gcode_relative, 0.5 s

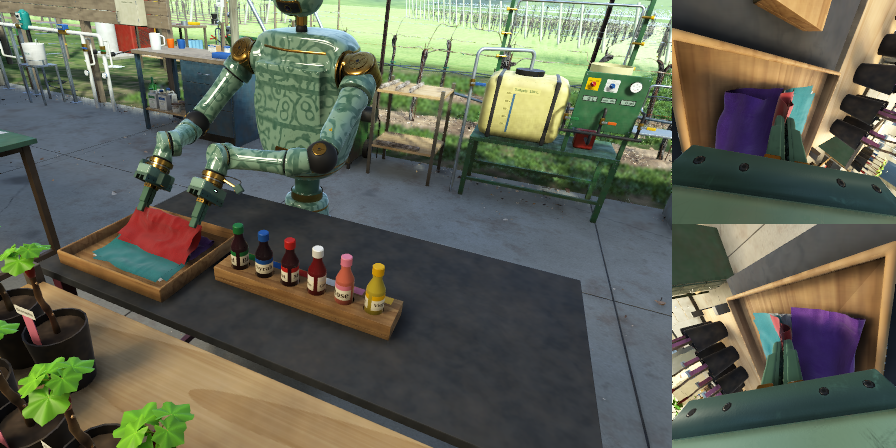R 597 -151 92, 63 11 -77, -75 -13 -64, 2. L 564 44 92, 64 10 -76, 75 12 65, 2. Base. Camera 1193 926 666, -74 -48 -48, -57 82 5

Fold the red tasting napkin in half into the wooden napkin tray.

T1 G91 G1 X-29.1 Y-5.1 Z-30.4 A-0.4 B2.4 C0.0 S0.0
T2 G91 G1 X-29.5 Y-5.5 Z-30.7 A-0.4 B2.4 C0.0 S0.0
